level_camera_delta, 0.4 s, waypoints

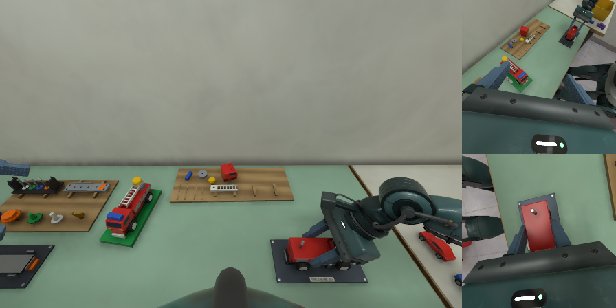R 187 442 192, -47 88 1, 0 -1 100, 47. L -335 231 175, 73 57 38, 43 6 -90, 110. Base. Head 0 40. Camera 510, 0 64 77, 100 0 0

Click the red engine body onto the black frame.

R501505500500500500489 L500500500 B500500500 E501500
